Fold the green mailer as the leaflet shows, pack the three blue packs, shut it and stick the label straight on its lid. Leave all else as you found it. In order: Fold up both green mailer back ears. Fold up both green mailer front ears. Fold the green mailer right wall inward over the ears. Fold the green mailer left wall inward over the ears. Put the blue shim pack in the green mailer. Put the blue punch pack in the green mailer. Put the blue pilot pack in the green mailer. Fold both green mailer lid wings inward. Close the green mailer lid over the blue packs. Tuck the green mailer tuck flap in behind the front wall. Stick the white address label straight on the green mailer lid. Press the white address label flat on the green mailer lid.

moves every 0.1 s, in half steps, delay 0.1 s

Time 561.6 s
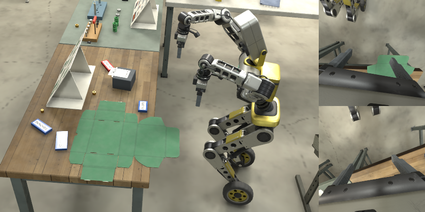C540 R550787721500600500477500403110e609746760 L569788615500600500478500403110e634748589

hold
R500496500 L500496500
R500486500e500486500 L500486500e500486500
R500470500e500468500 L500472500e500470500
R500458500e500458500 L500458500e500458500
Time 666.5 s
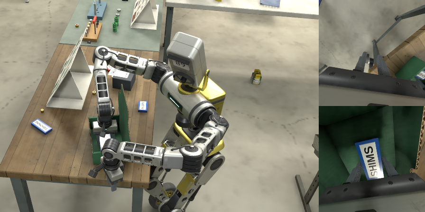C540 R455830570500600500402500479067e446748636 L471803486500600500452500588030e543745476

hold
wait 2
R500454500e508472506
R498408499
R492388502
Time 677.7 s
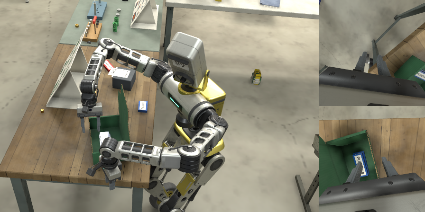C540 R439802568505595470401500486057e452744655 L465803492500600500458500591030e535745477

L498500503 B495500436
B495500434
B496501437
B496501446
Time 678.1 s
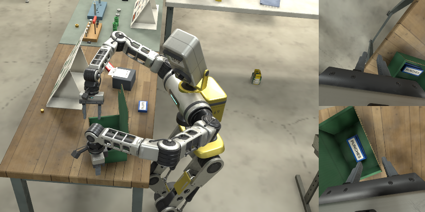C540 R438802590500595469400500503057e468744676 L450803511500600500474500596030e515745485

B497500461
B498500479
L501500498
R499500494 L501500496
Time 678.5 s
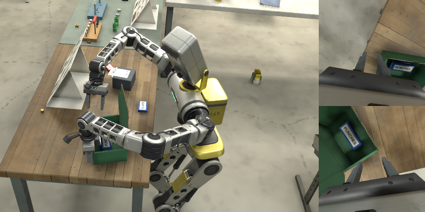C540 R440802603497595469401500513057e476744683 L444803522500600499483501599030e508745489

R499500497
hold
hold
hold
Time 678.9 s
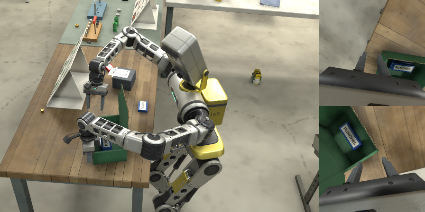C540 R440802602497595469401500512057e475744682 L444803521500600500483500599030e508745489

hold
R497500544508518491507
R495502589517536482513
R496500609520544477500
